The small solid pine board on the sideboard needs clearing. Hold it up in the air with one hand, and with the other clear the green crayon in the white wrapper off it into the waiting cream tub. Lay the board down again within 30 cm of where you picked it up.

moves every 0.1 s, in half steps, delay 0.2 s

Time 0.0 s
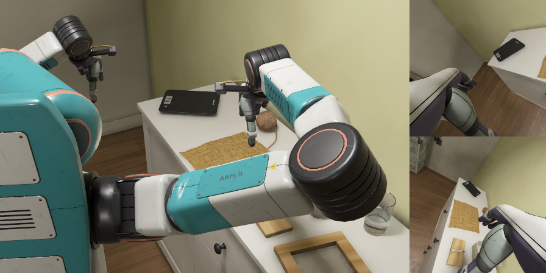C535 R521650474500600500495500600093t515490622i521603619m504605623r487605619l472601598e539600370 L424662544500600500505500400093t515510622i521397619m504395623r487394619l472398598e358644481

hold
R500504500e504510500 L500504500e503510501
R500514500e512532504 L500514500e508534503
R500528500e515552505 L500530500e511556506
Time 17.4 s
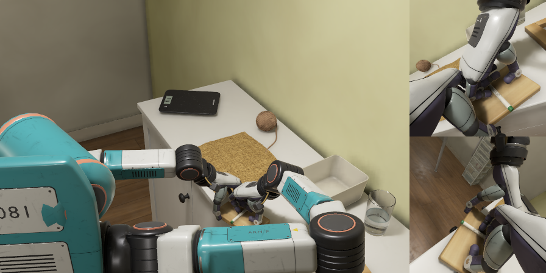C535 R524739496499600500430499571016t517523604i517572605m506536587r491531578l481532571e556669403 L515738504512598487422501437078t516499623i521406622m504407623r488409619l473415606e409687482

R502486499i499502501 L499488498497500497500t500462494i499530500m500508500
R502470499i499502501 L498470501493500492500t500466496i500528500m500506500r500505500
R499452498i499500500 L498452501t500470497i500525501m500505500r500503500
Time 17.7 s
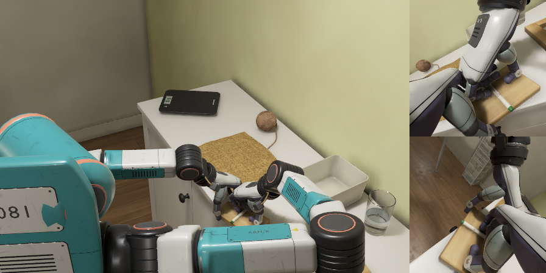C535 R525738496500600500430500571016t517523604i517573606m506536587r491531578l481532571e556669403 L515737504512598486422501437078t515500623i521407622m504407623r488409620l473415606e408687482

R497442499i500499500 L500440500499500496500t500473498i500524501m500504500r500502500
R499438498i500499499e499502492 L502436499t500473498i499523501r500503500e499462503
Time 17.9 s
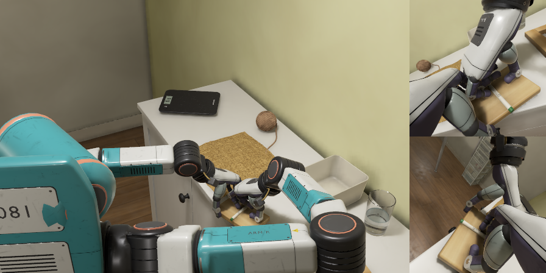C535 R524733496500600500430500571017t517523604i517574606m506536587r491531578l481532571e556668402 L515732504515598484422502437078t515500623i521407622m504407623r488409619l473415606e407686483

R500436500 L498436501499500498500t501469497i499525500m500505500r500504500
R500438500 L499436498t503456492i499531499m500509500r500506501e498460501
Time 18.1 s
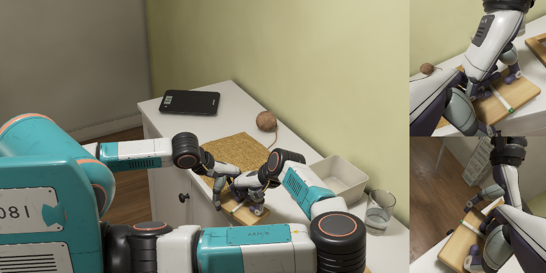C535 R524726495500600500430500571016t517523604i517573606m506536587r491531578l481532571e556668401 L515725504516597484422502437079t514501623i522407622m504407623r488408619l473415606e407682483

R500442500i500499500 L500440500497500499500t504450490i499534499m500511500r500507501e499452498
R499454498 L500452500497500497500t504449489i499534498e496462500
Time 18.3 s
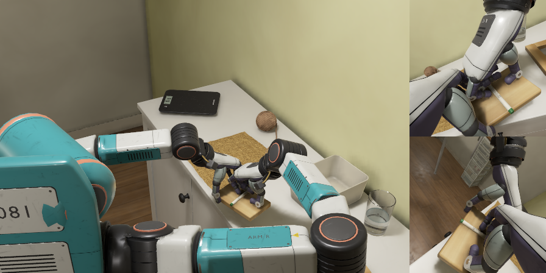C535 R524719496500600500430500571016t517523604i517573605m506536587r491531578l481532571e556668400 L515718504516597483422502437078t514501623i521407622m504408623r487409619l473415606e407678483

R499468498 L498466501497500497500r500506500e498480501
R500484500 L498480501t504450489i499535498
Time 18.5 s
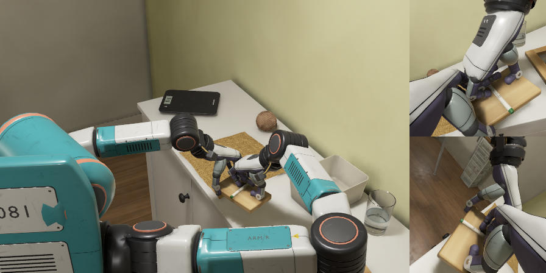C535 R524714495500600500430500571016t517523604i517573605m506536587r491531578l481532571e556668400 L516713504517597482422502437078t514500623i521407622m504408623r487409620l473415606e407673483

Lt504452490i499534498
Lt503457492i499531499m500509499
